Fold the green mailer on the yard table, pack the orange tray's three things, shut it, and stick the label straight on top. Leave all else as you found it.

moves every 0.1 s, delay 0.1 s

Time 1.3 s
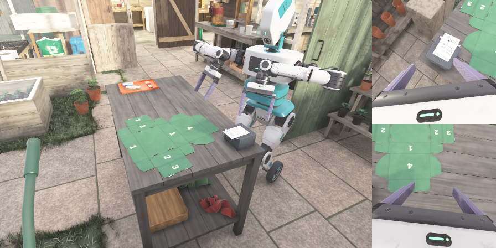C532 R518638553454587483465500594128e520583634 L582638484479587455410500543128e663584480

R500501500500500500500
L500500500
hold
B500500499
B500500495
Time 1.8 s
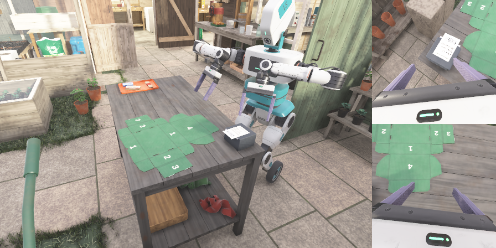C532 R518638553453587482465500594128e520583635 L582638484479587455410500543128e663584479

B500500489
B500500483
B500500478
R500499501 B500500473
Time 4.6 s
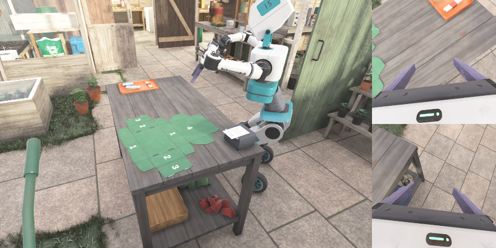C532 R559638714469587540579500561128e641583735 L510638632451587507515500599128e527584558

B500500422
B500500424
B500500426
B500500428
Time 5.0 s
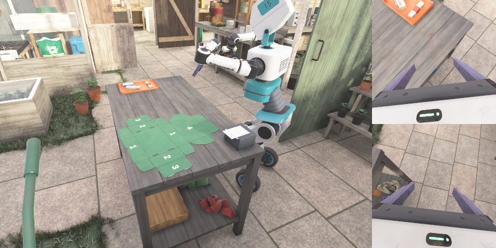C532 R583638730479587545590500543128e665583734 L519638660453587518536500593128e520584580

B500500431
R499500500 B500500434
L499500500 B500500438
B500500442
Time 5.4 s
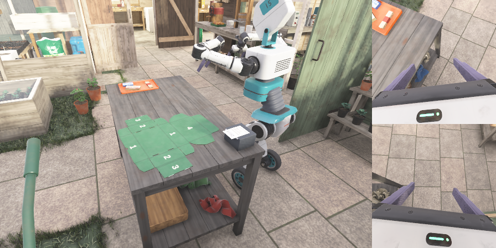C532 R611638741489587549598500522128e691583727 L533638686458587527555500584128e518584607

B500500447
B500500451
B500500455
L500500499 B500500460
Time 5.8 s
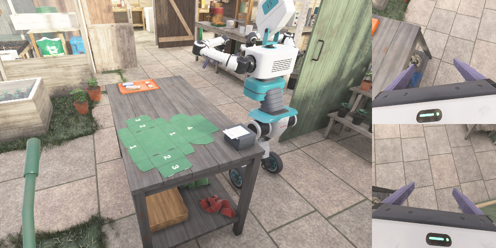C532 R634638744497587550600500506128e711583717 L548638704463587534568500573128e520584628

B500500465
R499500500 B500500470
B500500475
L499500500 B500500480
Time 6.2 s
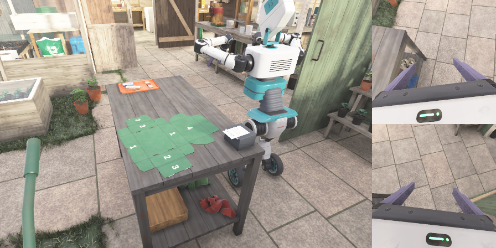C532 R649638745503587550600500494128e723583709 L559638714467587538576500565128e523584642

B500500485
R499500500 B500500491
hold
hold
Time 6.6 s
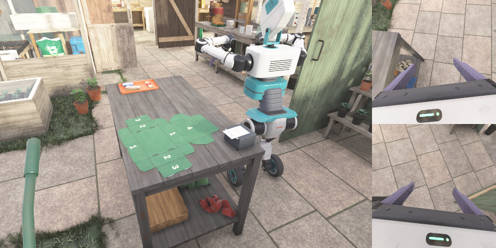C532 R656638745505587550599500490128e727583706 L565638718469587539579500561128e524584648

hold
hold
hold
B503500500
B509500501
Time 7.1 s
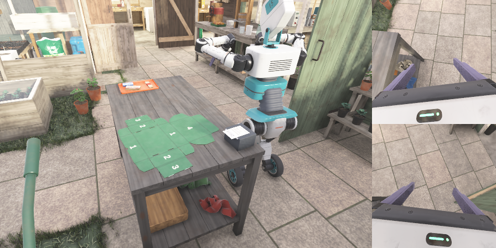C532 R656638745505587550599500490128e727583706 L564638718469587540579500561128e524584648

B516500502
B523500503
B530500503
B536500504
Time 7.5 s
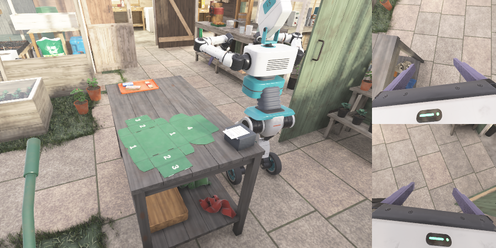C532 R652638754505587550600500490128e723583716 L561638727469586539578500562128e521584656

B542500505
B547500505
B552500505
B557501506
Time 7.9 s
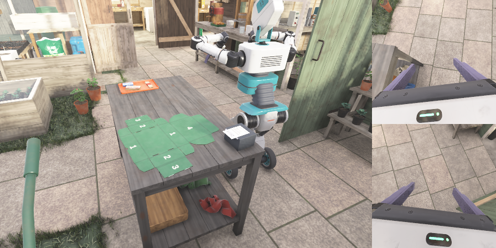C532 R645638771504587550600500492128e718583731 L554638743468587539578500563128e517584669

B561501507
B564501507
B566500507
B569500508
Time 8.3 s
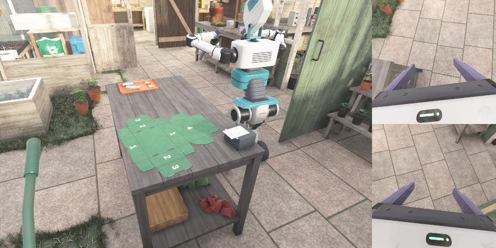C532 R632638801503587550600500494128e705583765 L542638770467587538576500565128e505584698

B570500508
B571501508
B571501508
B570501508
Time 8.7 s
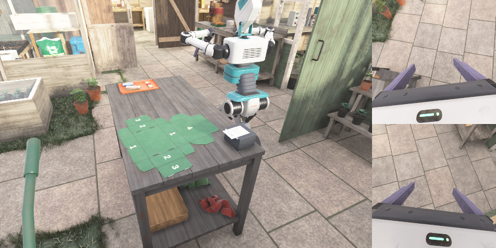C532 R618638831502587550600500496128e692583797 L529638798467587537574500567128e494584725

B569500507
B567500507
B564500507
B561501507
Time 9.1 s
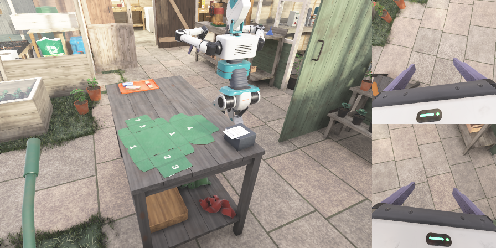C532 R604638859501587550600500499128e679583826 L516638824466587536573500568128e482584750

B557501507
B553500506
B548500505
B542500504
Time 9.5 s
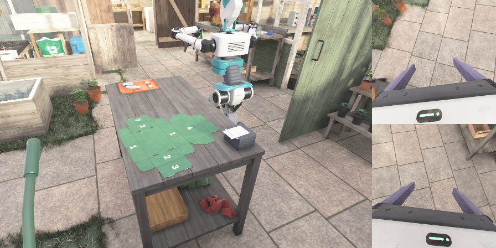C532 R594638878500587550600500500128e670583845 L506638842465587536572500570128e475584766

B536500504
B530500504
B524500503
B517500502
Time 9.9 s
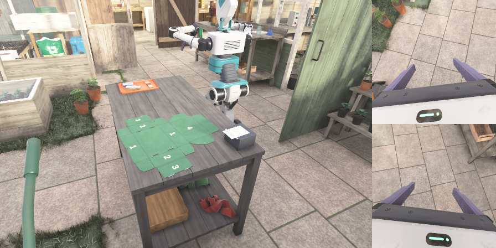C532 R586638893499587550600500502128e661583863 L498638856465587535571500571128e467584781

B510500501
B504500501
B503500503
B507500507
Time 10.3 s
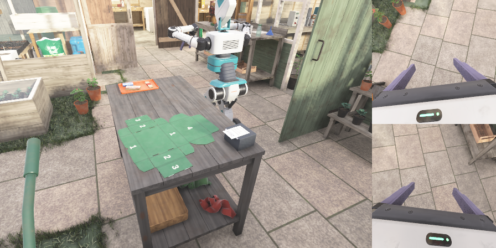C532 R584638896499587550600500502128e660583867 L497638858464587535570500571128e466584783

B514500512
B520500518
B524501523
R499500500 L499500500 B529501527
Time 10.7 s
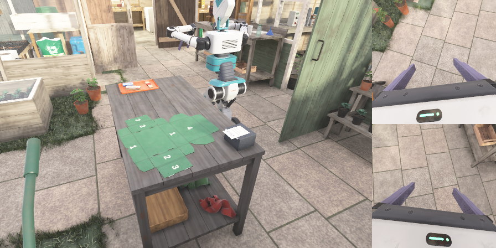C532 R576638901497587550600500506128e654583873 L490638860463587534567500574128e463584784

B534501531
B538501536
L500501500 B542502541
B547502545
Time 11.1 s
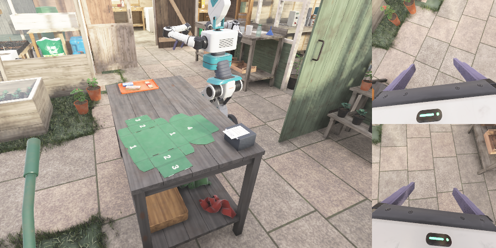C532 R554638913492587549599500517128e636583892 L473638863460587530560500580128e455584784

B551502548
R499501500 L499501500 B554502551
B558503554
B561503558
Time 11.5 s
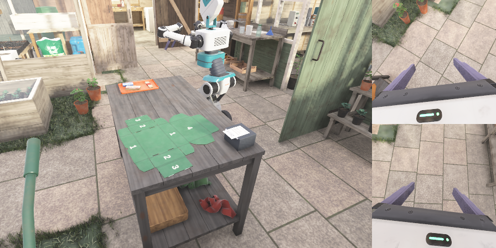C532 R520638926484587547595500531128e606583917 L448638864456587523547500588128e442584784

B563504561
B566504563
B568504564
B570504566
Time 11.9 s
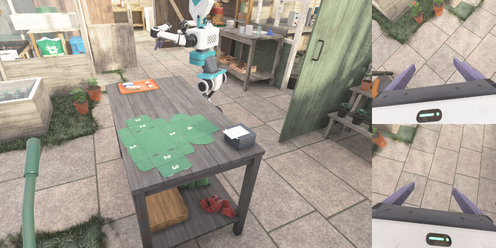C532 R470638935475587543586500551128e550583946 L412638859452587513527500596128e422584779

B571505567
L500500499 B572505569
B573505569
B573504569
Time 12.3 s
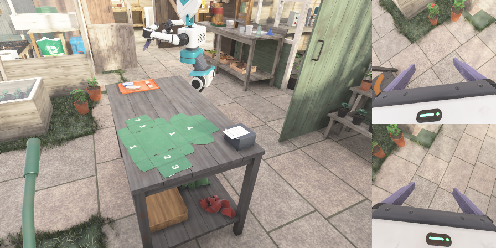C532 R419638933466587537573500568128e495583961 L379638847450587503506500600128e406584770

B572504569
B572505569
B571505568
B570504566
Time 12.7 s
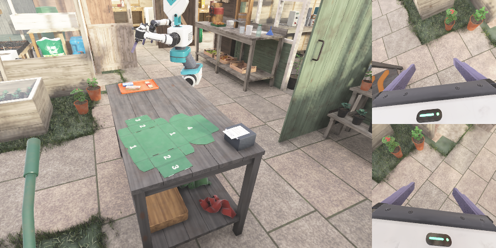C532 R376638923460587530559500580128e453583965 L353638831450587494487500599128e395584762

B568504565
B566504563
B564504561
B561503558
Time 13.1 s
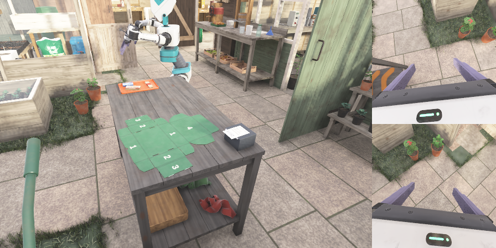C532 R333638903455587521542500591128e399583959 L328638808453587484468500595128e383584749

B558503555
L500499500 B555502552
B551502549
B547502545
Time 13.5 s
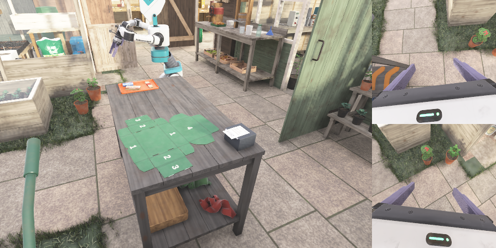C532 R300638880452587513527500596128e355583946 L311638786456587476452500588128e375584736

B543502541
L500500500 B539501536
B534501532
R500499501 B529501528
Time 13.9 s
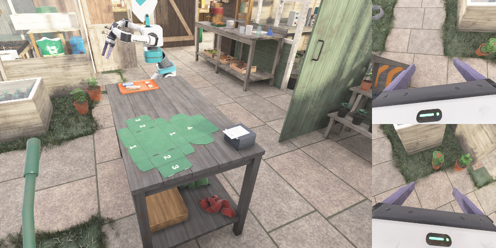C532 R277638858451587507514500599128e318583928 L301638766460587470441500581128e370584724

B524501523
B519500518
R500500501 L500500501 B514500513
B509500509
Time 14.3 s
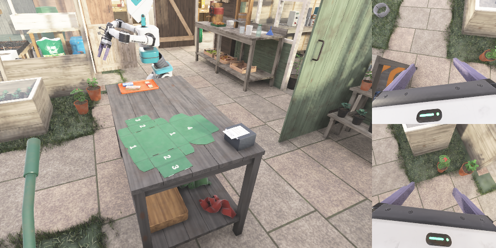C532 R268638848450587504508500600128e305583920 L297638757461587468436500577128e369584719

hold
hold
L500499501
hold
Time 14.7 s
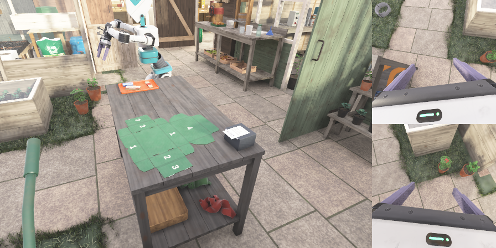C532 R267638847450587503507500600128e303583919 L297638756462587468436500577128e369584719

hold
hold
hold
B505500500
B516500501
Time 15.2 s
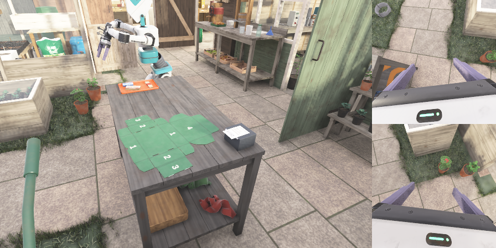C532 R267638846450587503507500600128e304583919 L297638756462587468436500577128e369584719

B528500501
B539500502
B549500502
B556500502
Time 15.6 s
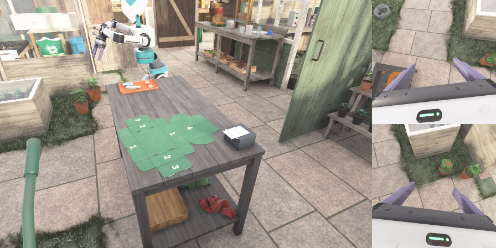C532 R254638842450587503506500600128e293583915 L284638752462586468435500576128e359584715

B561500502
B563500503
B564500503
B562500503
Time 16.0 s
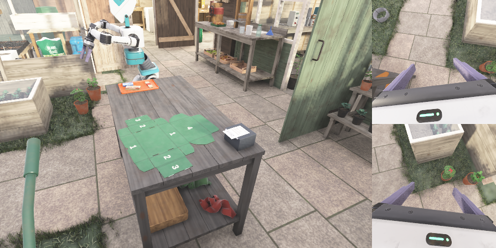C532 R228638832450587503506500600128e267583906 L259638742462587467435500576128e334584707

B557501503
B550501502
B541500501
B531500501
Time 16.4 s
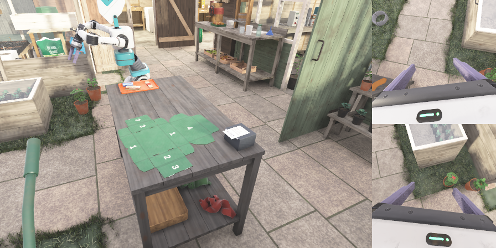C532 R205638823450587503505500600128e242583897 L236638733462587467434500575128e311584698

B520500501
B509500501
B502500501
B503500503
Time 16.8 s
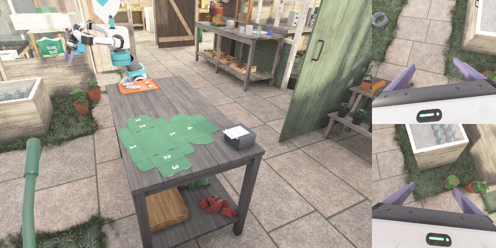C532 R198638820450587502505500600128e233583893 L229638730463587467434500575128e302584694

B507500506
B512500509
B515500512
B518500514
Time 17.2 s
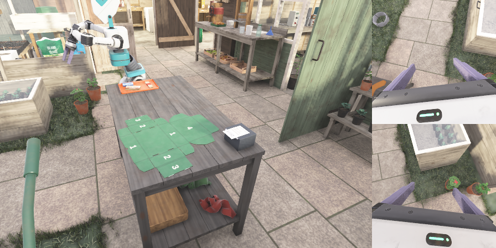C532 R194638815450587501502500600128e227583889 L228638726463587466432500573128e301584692

B522500517
B525500519
B528501522
R500500499 B530501524
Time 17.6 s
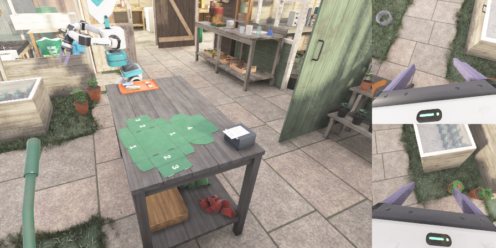C532 R184638803450587498496500600128e213583879 L223638716465587464428500569128e299584686

B533501527
B536501529
B539501531
B542501533
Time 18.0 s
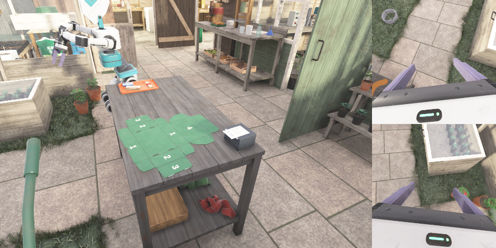C532 R173638786450587494489500599128e198583866 L219638703468587461423500564128e297584680

L501500499 B545501536
B548502538
B550502540
B552502542
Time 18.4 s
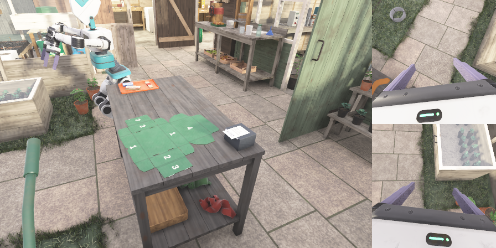C532 R159638760451587489477500597128e176583843 L214638682473587458416500555128e294584669

B555502544
B557502545
B559503547
B561503549
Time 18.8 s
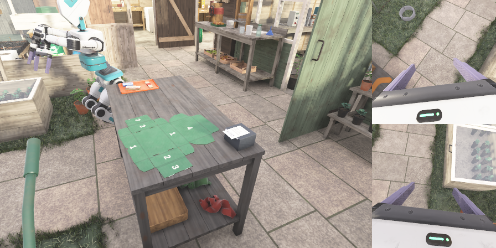C532 R145638721454587481463500593128e146583803 L211638653480587454409500541128e292584651

B563503550
B565503551
B567503553
B568503554
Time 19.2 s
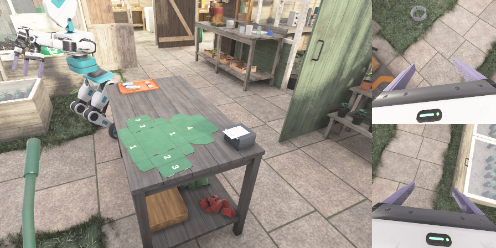C532 R137638686457587475450500587128e129583772 L212638628486587452404500528128e293584638

B569504555
B570504556
R501500499 B571504557
B572504558
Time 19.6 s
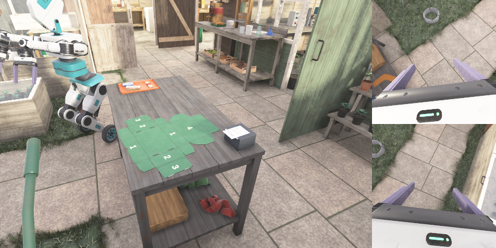C532 R135638641462587468436500577128e112583725 L218638596494587450401500511128e296584621

B574504559
B574504559
B574504559
B575504560
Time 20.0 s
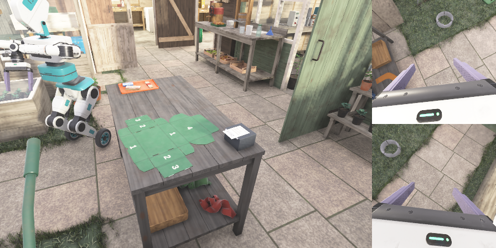C532 R140638593468587462423500564128e103583672 L231638565504587450400500493128e302584603

B575504560
B575504560
B575504560
B575504560
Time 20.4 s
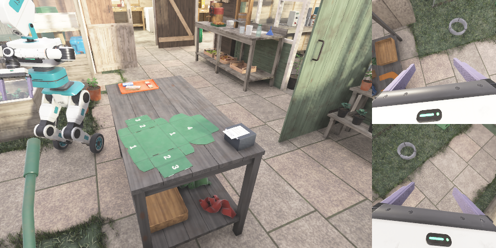C532 R155638547476587456413500549128e104583617 L249638535513587452403500474128e312584587

B574504559
B574504558
B573504558
B572504558
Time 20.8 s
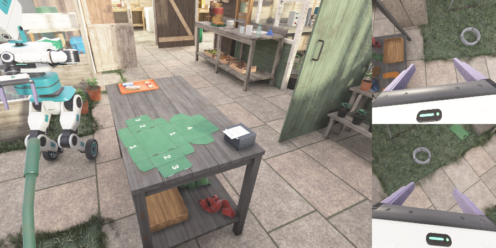C532 R178638504484587453405500532128e115583564 L272638510521587455410500457128e325584572

B571504557
B570504556
B569503555
B568503554
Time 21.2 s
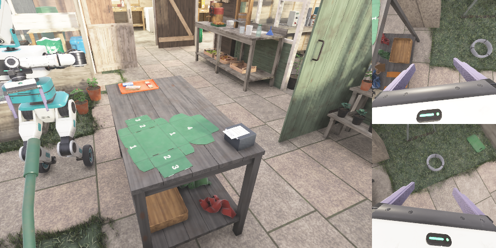C532 R206638468493587451401500515128e134583515 L299638491529587459419500442128e340584561

B566503553
B565503552
B563503550
B561503548
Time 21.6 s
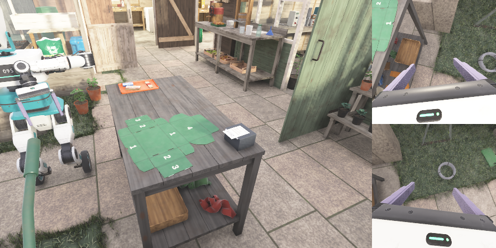C532 R238638439501587450400500498128e159583474 L325638477535587464429500430128e355584552

B558503547
B556502545
B554502543
R499500500 B552502541
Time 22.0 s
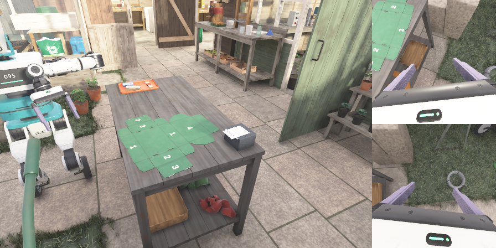C532 R273638417509587451402500483128e194583435 L354638468540587471441500419128e373584547

B550502540
B547501538
B544501535
B542501533
